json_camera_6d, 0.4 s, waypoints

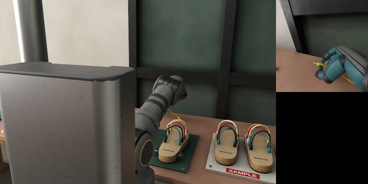R 100 73 1236, -67 58 47, 38 -27 88, 1, tips 14 29 90, 15 46 92, 5 38 52. Base. Camera 454, -1 -97 -26
{"arm": {"position": [0.100, 0.073, 1.236], "rotation": [-0.635, -0.771, 0.043, 0.385, -0.267, 0.884], "gripper": 0.001, "thumb": [0.014, 0.029, 0.090], "index": [0.015, 0.046, 0.092], "middle": [0.005, 0.038, 0.052]}, "base": [0.000, 0.000, 0.000]}

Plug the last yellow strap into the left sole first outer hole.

{"arm": {"position": [0.085, 0.030, 1.183], "rotation": [-0.879, -0.474, 0.057, 0.265, -0.385, 0.884], "gripper": 0.000, "thumb": [0.016, 0.043, 0.082], "index": [0.018, 0.032, 0.083], "middle": [0.005, 0.038, 0.052]}, "base": [0.000, 0.000, 0.000]}
